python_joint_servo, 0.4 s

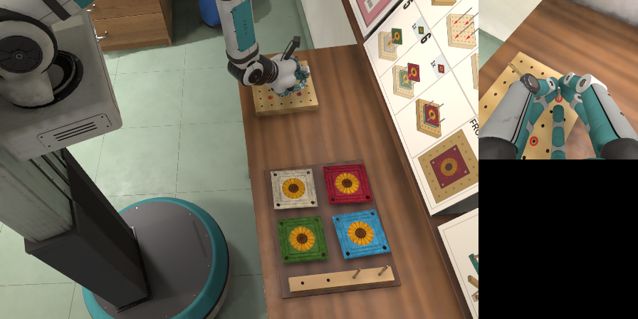R joints -6 65 110 -10 -45 146, 654 92 903, 74 20 -65, -36 -69 -62, 25, tips 0 -12 146, 13 -4 147, 7 8 148, -23 31 147, -9 -2 148. Torso joints 888. Camera 242 -611 1755, 14 51 -85, 93 -37 -6
arm.servo_j([-0.099, 1.142, 1.916, -0.181, -0.788, 2.550])
arm.gripper.move(0.025)
arm.move_thumb(0.000, -0.012, 0.146)
arm.move_index(0.013, -0.004, 0.147)
arm.move_middle(0.007, 0.008, 0.148)
arm.move_ring(-0.023, 0.031, 0.147)
arm.move_little(-0.009, -0.002, 0.148)
torso.move(0.888)

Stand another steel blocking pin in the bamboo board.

arm.servo_j([-0.099, 1.146, 1.914, -0.180, -0.790, 2.549])
arm.gripper.move(0.022)
arm.move_thumb(0.000, -0.012, 0.147)
arm.move_index(0.012, -0.003, 0.146)
arm.move_middle(0.004, 0.005, 0.146)
arm.move_ring(-0.022, 0.031, 0.147)
arm.move_little(-0.002, 0.000, 0.144)
